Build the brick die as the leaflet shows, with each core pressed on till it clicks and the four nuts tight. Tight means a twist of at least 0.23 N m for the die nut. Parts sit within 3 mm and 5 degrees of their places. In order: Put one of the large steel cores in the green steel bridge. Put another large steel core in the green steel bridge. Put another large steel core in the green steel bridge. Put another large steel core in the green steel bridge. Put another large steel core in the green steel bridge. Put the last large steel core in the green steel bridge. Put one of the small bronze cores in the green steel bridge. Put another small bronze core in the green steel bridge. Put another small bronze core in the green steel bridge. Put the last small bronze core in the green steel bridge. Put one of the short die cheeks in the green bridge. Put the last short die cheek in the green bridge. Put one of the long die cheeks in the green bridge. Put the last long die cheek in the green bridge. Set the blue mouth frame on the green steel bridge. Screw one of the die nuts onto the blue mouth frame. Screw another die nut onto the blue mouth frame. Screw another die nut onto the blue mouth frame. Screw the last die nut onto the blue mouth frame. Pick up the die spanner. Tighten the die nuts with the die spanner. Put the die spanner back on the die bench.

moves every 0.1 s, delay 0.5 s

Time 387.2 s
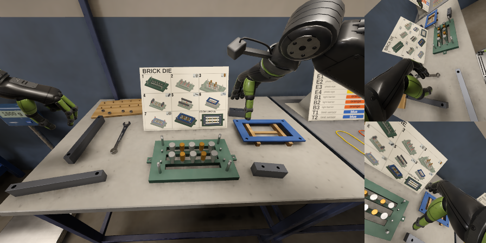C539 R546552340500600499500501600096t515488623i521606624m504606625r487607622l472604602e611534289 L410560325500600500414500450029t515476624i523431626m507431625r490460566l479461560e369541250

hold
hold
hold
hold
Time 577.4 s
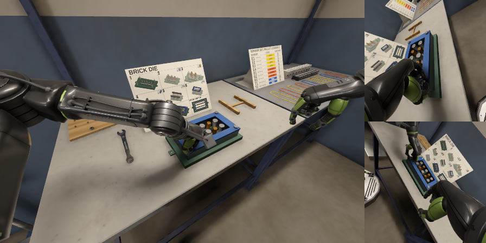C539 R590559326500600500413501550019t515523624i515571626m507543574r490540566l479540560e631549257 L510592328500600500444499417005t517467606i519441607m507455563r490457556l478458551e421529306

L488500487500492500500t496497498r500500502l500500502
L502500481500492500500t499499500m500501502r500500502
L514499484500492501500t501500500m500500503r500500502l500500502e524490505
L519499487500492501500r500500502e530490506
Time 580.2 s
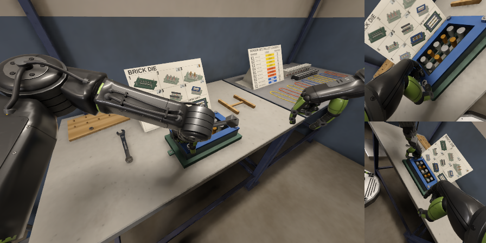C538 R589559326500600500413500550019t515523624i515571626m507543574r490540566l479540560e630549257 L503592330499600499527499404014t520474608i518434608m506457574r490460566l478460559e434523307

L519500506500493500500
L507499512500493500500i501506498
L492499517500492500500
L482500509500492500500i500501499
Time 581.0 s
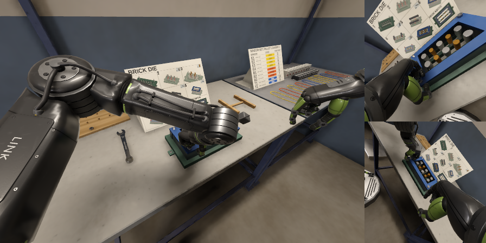C539 R589560326500600500413500550019t515523624i515571626m507543574r490540566l479540560e631549257 L510592330499600499550500413011t518472606i518435608m506457574r490460566l478460559e448525308

L507499484500492500500
L517499492500492500500t500499500
L520499505500492500500t501500500e523511503
L518499512500492500500e520519506
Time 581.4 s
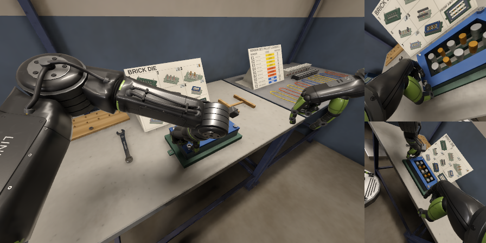C539 R589559326500600500413500550019t515523624i515571626m507543574r490540566l479540560e630549257 L502592329499600499560500420014t520474608i518434607m506457574r490460566l478460559e443523308

L515500513500492500500i500504499e516521506
L501500514500492500500
L486500513500492500500i500503499
L480499502500493499500i500501500
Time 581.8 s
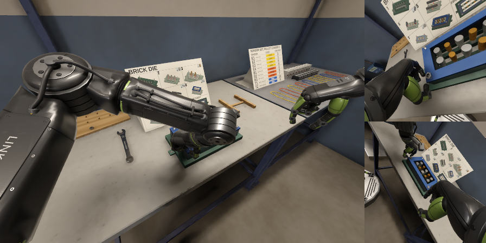C539 R589559326500600500413501550019t515523624i515571626m507543574r490540566l479540560e631549257 L506592325499600500570500428012t517471606i517433608m506457574r490460566l478460559e452525308

L482499489500493500500e491492498
L486499481501492500500e497484495
L487499479501492501500e500483494
L490499486500495500500t495497499e500490496
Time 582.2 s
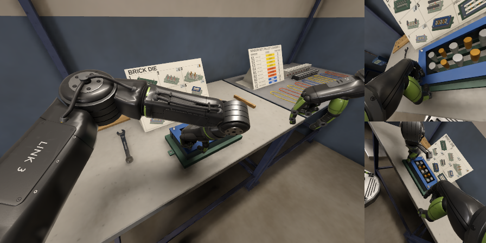C539 R589559326500600500413500550019t515523624i515571626m507543574r490540566l479540560e631549257 L509592332499600499578500438011t518472606i517434608m506457574r490460566l478460559e454531310

hold
Lt499500500
Lt501500500
hold
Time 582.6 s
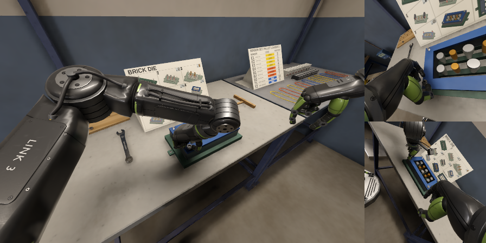C539 R589559326500600500413500550019t515523624i515571626m507543574r490540566l479540560e630549257 L503593327499600500585501447013t520473607i517434608m506457574r490460566l478460559e451526308

hold
hold
L499499498
hold
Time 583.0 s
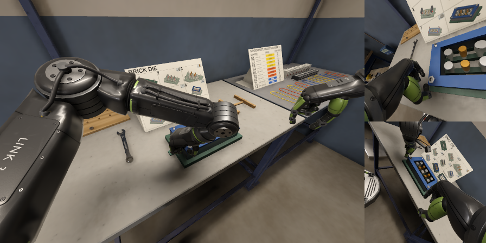C539 R589559326500600500413501550019t515523624i515571626m507543574r490540566l479540560e631549257 L502592325499600499586500450011t516471606i517434608m506457574r490460566l478460559e451525308

hold
hold
L507498495e508507502
L515497493e514512503
L516498502e516511502
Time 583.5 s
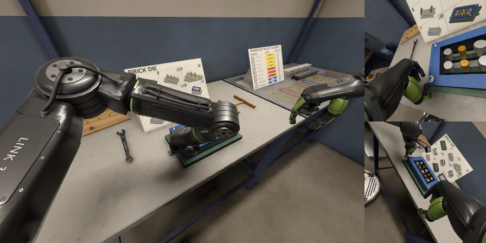C539 R589559326500600500413501550019t515523624i515571626m507543574r490540566l479540560e631549257 L502592325499600499586500450011t517471606i517434608m506457574r490460566l478460559e451525308

L513499512
L512499516
L512499517
L501500514i501506497
L485499510
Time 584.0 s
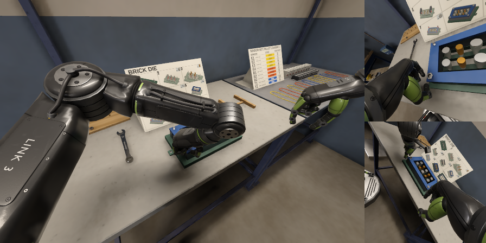C539 R589559326500600500413501550019t515523624i515571626m507543574r490540566l479540560e631549257 L506592324499600499586500450011t517471606i517434608m506457574r490460566l478460559e455528309

L479499500i500501500
L482499488
L486499482e491489497
L487499480t495499499e494484495
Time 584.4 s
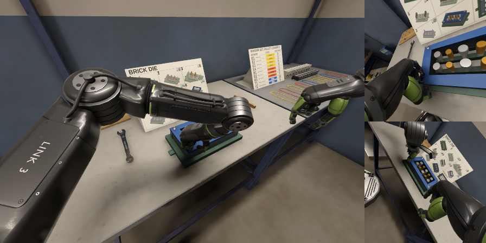C539 R589559326500600500413501550019t515523624i515571626m507543574r490540566l479540560e631549257 L511592331499600499586500450011t517471606i517433608m506457574r490460566l478460559e459530309

L496500481e503496498
L510500487t496498499e514509502
L517500499t499499500e519511502
L516500511
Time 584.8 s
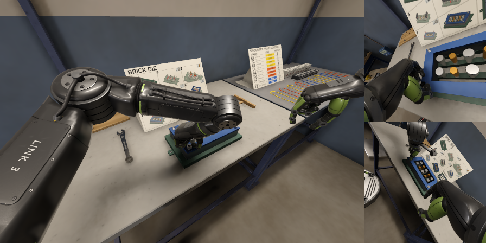C539 R589559326500600500413501550019t515523624i515571626m507543574r490540566l479540560e631549257 L504592330500600500586500450013t524474607i517434608m506457574r490460566l478460559e452527309

L514500515t501500500
L513500517
L500499515i501506497
L485499510
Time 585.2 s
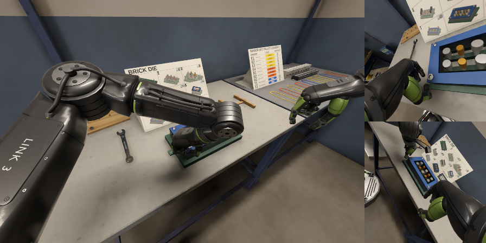C538 R589559326501600500413501550019t515523624i515571626m507543574r490540566l479540560e631549257 L506592324500600499586500450011t516472606i517434608m506457574r490460566l478460559e455528309

L480499499i500501500
L482499488
L485498483e490489497
L487499480e494485495
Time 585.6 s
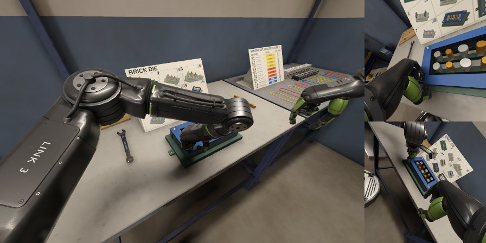C539 R589559326500600500413501550019t515523624i515571626m507543574r490540566l479540560e631549257 L511592331499600499586500450011t517471606i517433608m506457574r490460566l478460559e459530309

L497499482t494497498e503496498
L511499487t496497498e514509502
L517500499t499499500e519511502
L516500511t501500501
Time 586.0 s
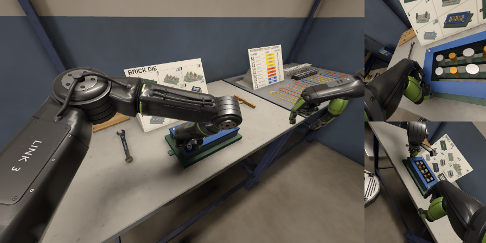C539 R589559326500600500413501550019t515523624i515571626m507543574r490540566l479540560e631549257 L504592330500600499586500449013t522474607i517434608m506457574r490460566l478460559e452528309

L513500515
L512499516
L500499514i501506498
L485499510i501504498e487503503
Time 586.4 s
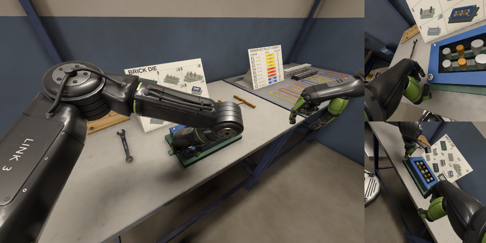C539 R589559326501600500413501550019t515523624i515571626m507543574r490540566l479540560e631549257 L506592324500600499586500450011t516471606i517434608m506457574r490460566l478460559e456528309

L480499500i500501499e482504504
L482499488e486500502
L485499482t500500499i500499500e490493499
L487500480e493492498
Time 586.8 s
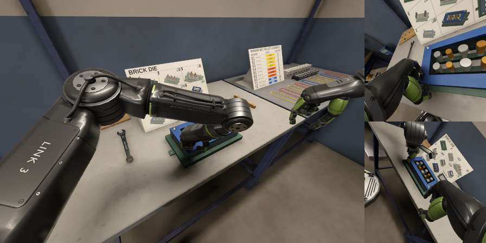C539 R589559326500600500413501550019t515523624i515571626m507543574r490540566l479540560e631549257 L511592331499600499586500450011t517472607i517434608m506457574r490460566l478460559e459530309

L497499482t494497498
L511499487t497498498
L518500499t500499500
L517500511t501500500
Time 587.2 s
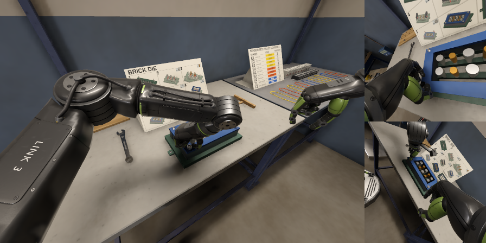C539 R589559326500600500413501550019t515523624i515571626m507543574r490540566l479540560e631549257 L504592330500600499586500450014t522474608i518435607m506457574r490460566l478460559e451529309

L513499516
L512499517
L500499514i501507498
L485499510
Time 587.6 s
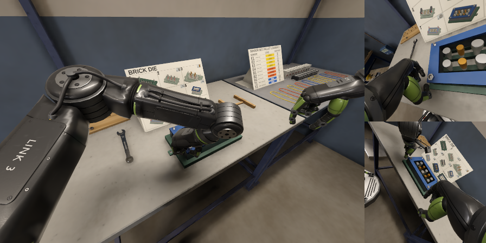C539 R589559326501600500413501550019t515523624i515571626m507543574r490540566l479540560e631549257 L506592324500600500586500450011t516471606i518434607m506457574r490460566l478460559e456529309

L480499500i500501500e482504504
L483499488e485501502
L485499483e489493499
L487499481e492491498
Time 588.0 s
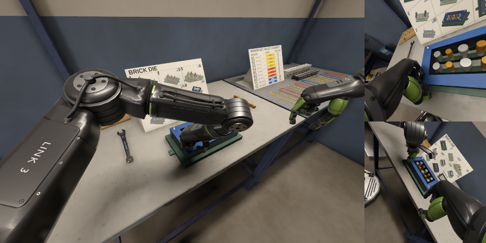C539 R589559326500600500413501550019t515523624i515571626m507543574r490540566l479540560e631549257 L511593330499600499586500450012t517472606i518433608m506457574r490460566l478460559e459530309

L497499483t496497498
L511499488t498498499
L517499499
L517500510t500500501
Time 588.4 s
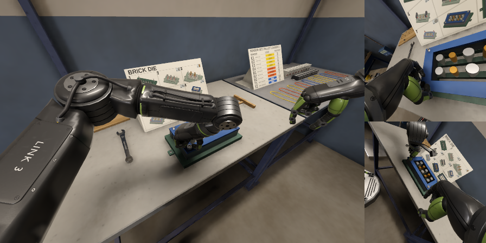C539 R589559326500600500413501550019t515523624i515571626m507543574r490540566l479540560e631549257 L504592329500600499586500449013t521474607i518435607m506457574r490460566l478460559e451529310

L514500516
L512499517
L500499514i501506498
L485499510
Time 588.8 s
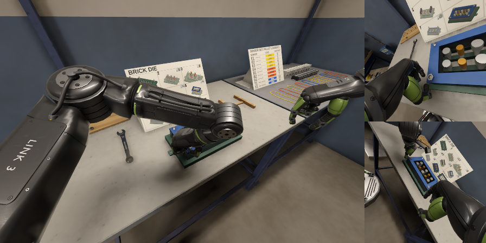C539 R589559326501600500413501550019t515523624i515571626m507543574r490540566l479540560e631549257 L506592324500600499586500450011t517471606i518435607m506457574r490460566l478460559e455529309

L479499499i500501500e482503504
L482499488e485501502
L487499481e492492498
L489499479t498497498e496485495
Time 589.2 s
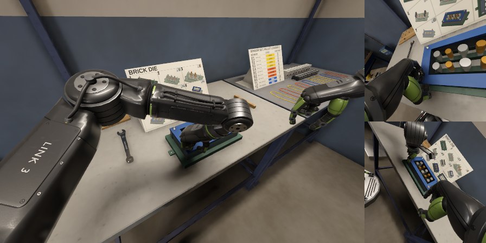C539 R589559326500600500413501550019t515523624i515571626m507543574r490540566l479540560e631549257 L511593331499600499586500450011t517472607i518434608m506457574r490460566l478460559e459530309

L492498486
hold
hold
hold
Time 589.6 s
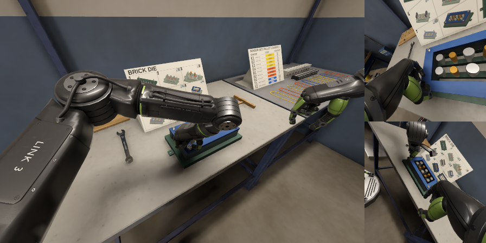C539 R589559326500600500413501550019t515523624i515571626m507543574r490540566l479540560e631549257 L504593329500600499586500449014t520474608i518435608m506457574r490460566l478460559e452529310

hold
hold
L506500495e507507502
L513500493e513514504
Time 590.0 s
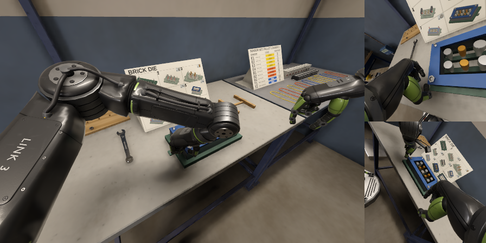C539 R589559326500600500413501550019t515523624i515571626m507543574r490540566l479540560e631549257 L502592325500600500586500450011t517471606i518435608m506457574r490460566l478460559e451527309

L515500501e515512502
L513500511
L512500515
L512499518
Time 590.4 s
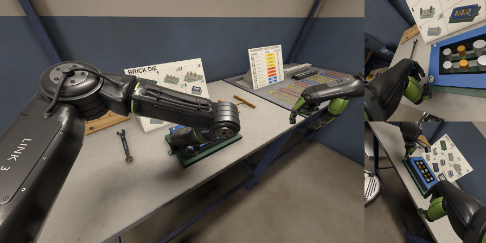C539 R589559326500600500413501550019t515523624i515571626m507543574r490540566l479540560e631549257 L502592325499600499586500450011t517471606i518435608m506457574r490460566l478460559e452528309

L501500515t500500501i501506498
L486499510
L480499499i500501500
L482499488
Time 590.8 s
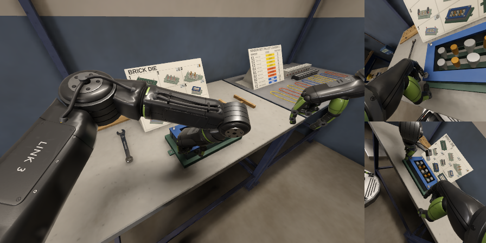C538 R589559326500600500413501550019t515523624i515571626m507543574r490540566l479540560e631549257 L508592327499600499587501450013t517471606i517430609m506457574r490460566l478460559e458531310

L485498483i500499500e490489498
L487499482t498498499e494484495
L497500483t496497498e503496498
L511499487t498498498e514509502
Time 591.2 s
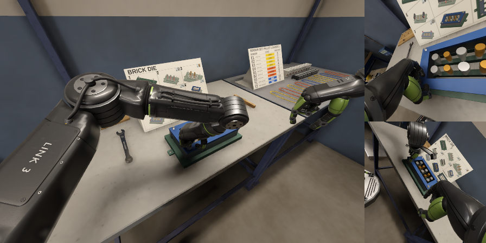C539 R589559326500600500413500550019t515523624i515571626m507543574r490540566l479540560e630549257 L506593332499600499586500450011t517471607i518435608m506457574r490460566l478460559e453531310

L517499499t500499499e518510502
L516500511
L514500515t501500500
L512499516i500504499
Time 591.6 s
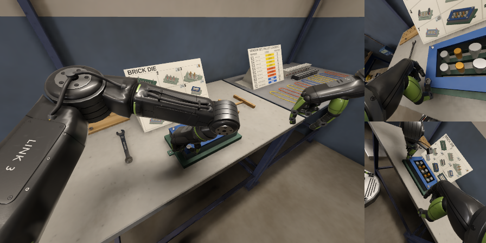C539 R589559326500600500413500550019t515523624i515571626m507543574r490540566l479540560e630549257 L502593326499600500586500450012t518472607i518434608m506457574r490460566l478460559e451528309

L500500514i501506499
L485499511i501505499
L480499500i500501500
L482499488
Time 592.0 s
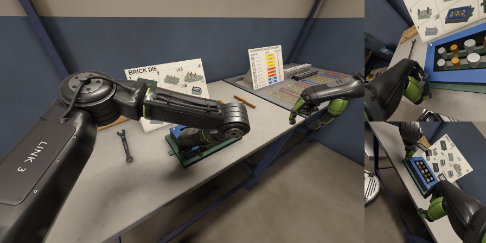C539 R589559326500600500413501550019t515523624i515571626m507543574r490540566l479540560e631549257 L508593327499600499587501450013t517471606i517430609m506457574r490460566l478460559e458531310

L485498482e490489497
L487499481t497499500e494485495
L497499482t495497499e503496498
L511499488t497498499e514509502
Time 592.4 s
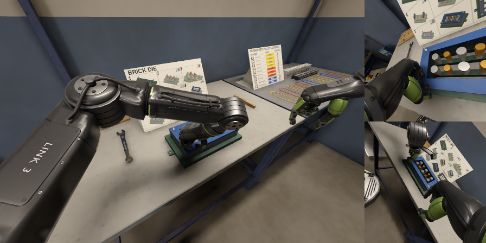C539 R589560326500600500413500550019t515523624i515571626m507543574r490540566l479540560e631549257 L506593332499600499586500450010t518471606i518435608m506457574r490460566l478460559e453532310

L517500500t499499500e517511502
L515500511
L512499517t501500500
L509500518
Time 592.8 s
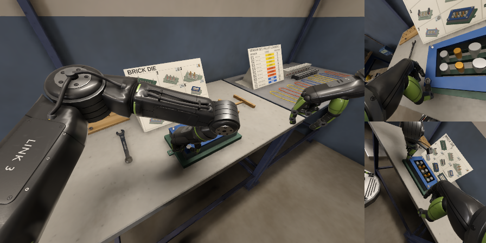C539 R589559326500600500413500550019t515523624i515571626m507543574r490540566l479540560e630549257 L502593326499600500586501450012t518473607i517435608m506457574r490460566l478460559e451528309

L501500509
L491499500i500503499
L488499493
L490499490i500501500
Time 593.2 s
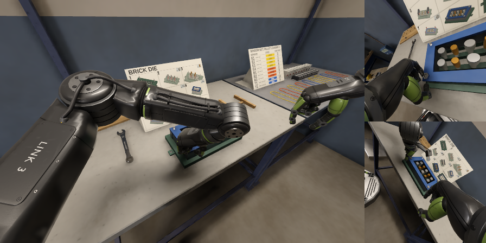C539 R589559326500600500413501550019t515523624i515571626m507543574r490540566l479540560e631549257 L508593327499600499587501450013t517471607i517431609m506457574r490460566l478460559e457531310

L494499493i500499500
L498499497
hold
L500499499
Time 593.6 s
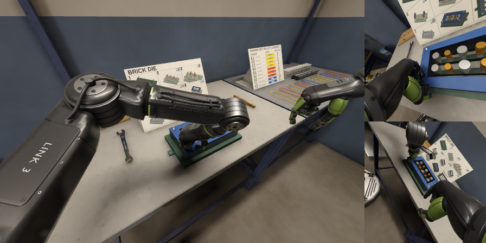C539 R589559326500600500413500550019t515523624i515571626m507543574r490540566l479540560e631549257 L507593330499600499586500450011t517471606i517435608m506457574r490460566l478460559e455531310

L499499498
L496499493
L495499489
L498498488
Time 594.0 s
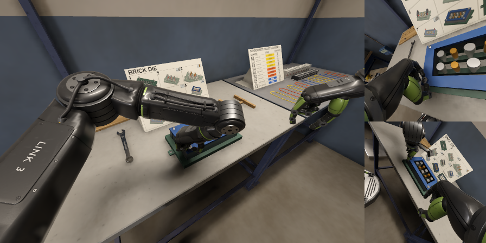C539 R589559326500600500413500550019t515523624i515571626m507543574r490540566l479540560e631549257 L506593328499600499586500450011t517471606i518434608m506457574r490460566l478460559e454531310

L502499490
L507499500
L511499511
L512499516
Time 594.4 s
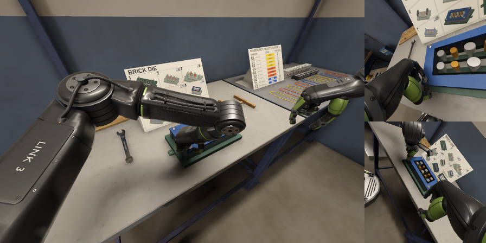C539 R589559326500600500413501550019t515523624i515571626m507543574r490540566l479540560e631549257 L505593326499600499586500450011t517471606i518434608m506457574r490460566l478460559e453531310

L512500518i501504499
L501500515i501507498
L486499510i501505499
L480499499i500502500e483495501
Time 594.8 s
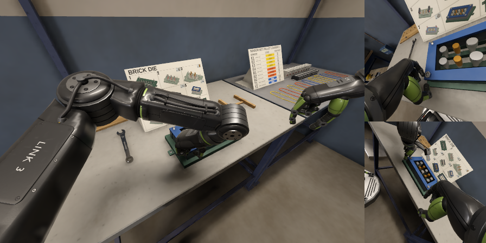C539 R589559326500600500413501550019t515523624i515571626m507543574r490540566l479540560e631549257 L507593325499600499586500450012t517471606i517432608m506457574r490460566l478460559e456531310

L482499487i499500500e487492499
L487498481i500499500e491490498
L490499480i500499500e495492498
L497499488t496498498
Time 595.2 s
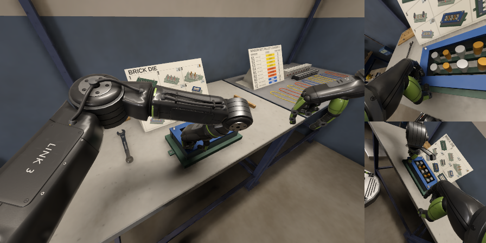C539 R589560326500600500413500550019t515523624i515571626m507543574r490540566l479540560e630549257 L509593332499600499586500450011t518471606i518435607m506457574r490460566l478460559e456532310

L506500498t498499499
L510499506t499500500
L508499508t501500500
L503499505t501500500
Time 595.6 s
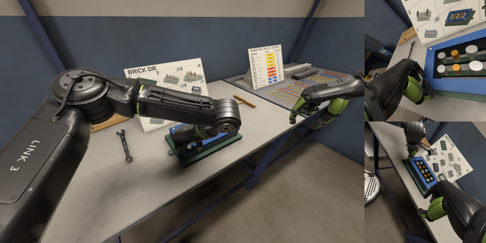C539 R589559326500600500413500550019t515523624i515571626m507543574r490540566l479540560e631549257 L503593327499600499586500449012t519473607i518435608m506457574r490460566l478460559e451529309

hold
hold
L499499499
Lt500495500i500505500
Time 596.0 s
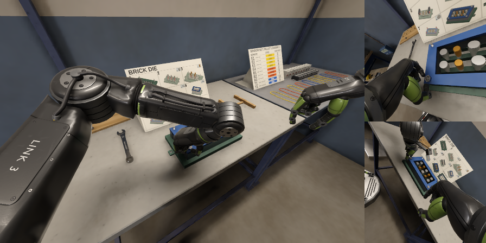C539 R589559326500600500413501550019t515523624i515571626m507543574r490540566l479540560e631549257 L506593327499600499586500450011t517471606i518434608m506457574r490460566l478460559e455529309

hold
L499499499500502500500i501505500
L499499499500510500500t500501500i500501500
L499499499500520500500t500498498i501505497m500500499r500500499l501500499e487505503
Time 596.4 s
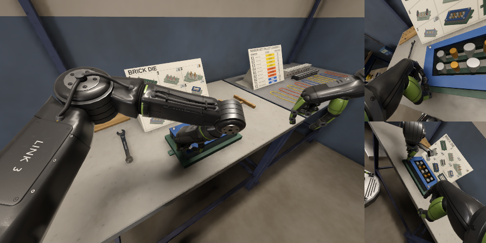C539 R589559326500600500413501550019t515523624i515571626m507543574r490540566l479540560e631549257 L506593328499600499586500450011t518471606i518434608m506457574r490460566l478460559e455529309

L499499500500533499500t501492496i502510495m501500497r500500497l501500497
L499500500500544499500t501488494i502513492
L499499500501550500500i502512493m500500497r500500497
L499499500500550500500t501488494i503514493m500500497r500500497l501500498
